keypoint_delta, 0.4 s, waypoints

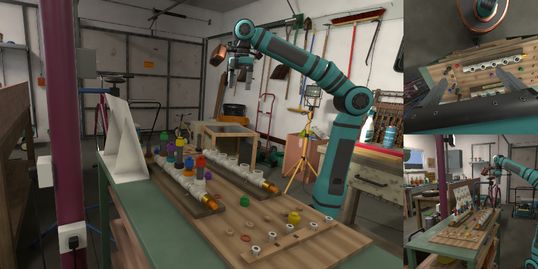R 161 15 1054, 0 100 1, 50 1 -87, 110. Camera 376, 1 22 98, 100 -6 0

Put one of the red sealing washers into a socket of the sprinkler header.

R476493338501500500496499497
